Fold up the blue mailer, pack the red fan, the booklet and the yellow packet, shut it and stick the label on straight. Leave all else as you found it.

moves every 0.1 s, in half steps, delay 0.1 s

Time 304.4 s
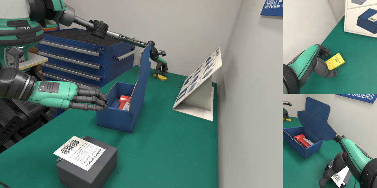C528 R460570349525589537594469511096t515465607i521628608m504629609r488629605l470624584e345556315 L543605517507599491424500435065t515493624i521413625m504413625r488412622l473414610e438540519

L500520500
L498518499
L498520499499502502500
Lm500499501
Lt499501500
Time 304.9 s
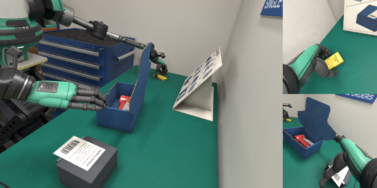C528 R460570349525589537594469511096t515465607i521628608m504629609r488629605l470624584e345556315 L543606517508599492424500435065t516493624i521413625m504414624r488412622l473414610e438541518

Lm500498501
L498518499t499497500i500503500m500502501r500503500l499498499
L497516500t499494500i500505500m500505501r500505500l499500499
L497512500i500505500l499500499
L497508500i500505500r500505500l499499499
L497504500496500502500t500495500i500505500r500505500l499497498
Lt500495500i500505500m500505500r500505500l499497498
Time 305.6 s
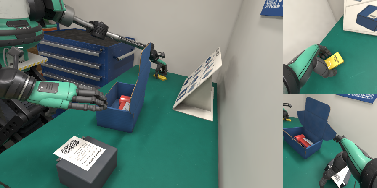C528 R460570349525589537594469511096t515465607i521628608m504629609r488629605l470624584e345556315 L543606517508599492424501435057t515489624i521419625m504414625r488418622l473418611e438541519

Lt500496500i500505500r500505500l499492498
Lt500496500i500505500m500505500r500505500
Lt500496500i500505500m500505500r500505500
Lt500496500i500505500r500505500
Lt500501500i500500499m500505500r500505500
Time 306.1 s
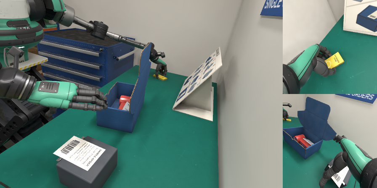C528 R460570349525589537594469511096t515465607i521628608m504629609r488629605l470624584e345556315 L543606517508599491424500435047t515484624i521426626m504418625r488426622l472410609e438541519

Li500499500r500505500
Lm500504501r499500500
Lm500504500r500499500
Lm500505500
hold
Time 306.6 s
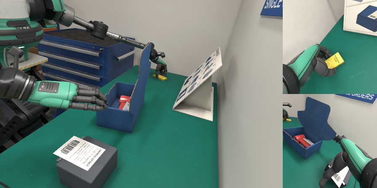C528 R460570349525589537594469511096t515465607i521628608m504629609r488629605l470624584e345556315 L543606517507599491424500435047t515485624i521425626m504422625r488428622l472410609e438541519

L498502499m500504500
L498500499m500504501
Lm500504501
Lm500505500
Lm500506500
Lm500506500
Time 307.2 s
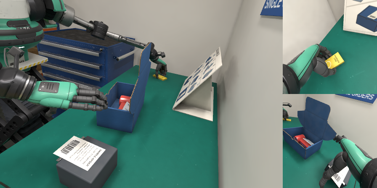C528 R460570349525589537594469511096t515465607i521628608m504629609r488629605l470624584e345556315 L543605517507599490424499435044t515485624i521425626m504427625r488428622l472410609e438541519

Lt500497500i500502500m500501500r500501500
Lt501490499i500506499m500501499r500502499
Lt501483497i500509498m500503498r500503499
Lt501482497i500509498m500504498
Lt501482497i499509498m500506499
hold
Lt500483497
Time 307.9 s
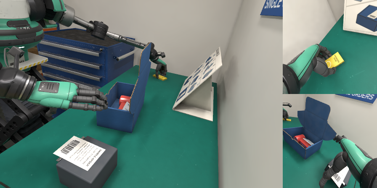C528 R460570349525589537594469511096t515465607i521628608m504629609r488629605l470624584e345556315 L543606517507599490424499435040t516482624i521427625m504428625r488429621l472410609e438541519

L498494499
L495460493500502500500
L488426486500504500500
L468430457500510500500
L444456427499516502500
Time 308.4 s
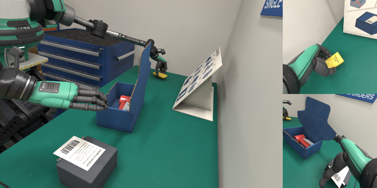C528 R461570349525589537594469511096t515465607i521628608m504629609r488629605l470624584e345556315 L541596515507599490423499437039t515482624i520427625m504428625r488429621l472410609e435537525

L432474409499520502500
L431476407499520502500e472482534
L431476407499520502500
L433474408499520502500
L431476407499520502500
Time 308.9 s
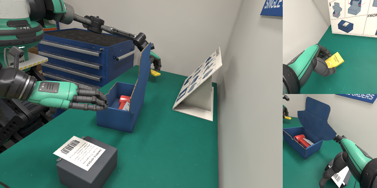C528 R460570349525589537594469511096t515465607i521628608m504629609r488629605l470624584e345556315 L524589493505599490413500450039t515482624i520427625m504428625r488429621l472410609e428534533

L431476407499520502500
L430476408499520502500
L431474407499520502500
L431474407499520502500
L433474405500522503500e516502487
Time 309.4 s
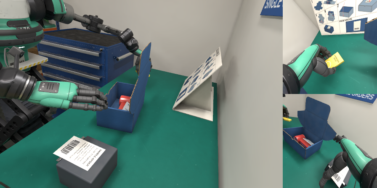C528 R460570349525589537594469511096t515465607i521628608m504629609r488629605l470624584e345556315 L506583469504599489406500466039t515482624i520427625m504428625r488429621l472410609e427535533

L434476406500522503500e519508479
L438476404499522502500e524516470
L456486401502524501500e533528455
L477494394504526501500e543530437
L491500390504528501500e546528427
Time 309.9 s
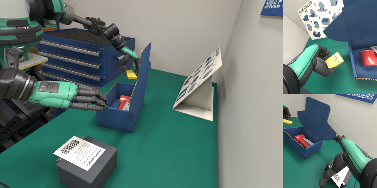C528 R460570349525589537594469511096t515465607i521628608m504629609r488629605l470624584e345556315 L491578445501600490401499486039t515482624i520427625m504428625r488429621l472410609e435540523

L494500390504528501500
L492502391504528501500
L492498391503528500500t499484497i501509498
L492498391504528498500
L492498398504526498500
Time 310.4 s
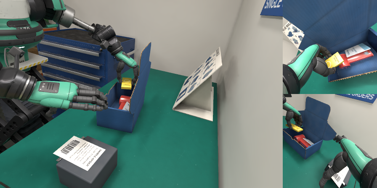C528 R460570349525589537594469511096t515465607i521628608m504629609r488629605l470624584e345556315 L489578417498600495401498511039t515482624i521427625m504428625r488429621l472410609e445545502

L493500435503518500500e516496451
L499500476
L500498500
hold
hold
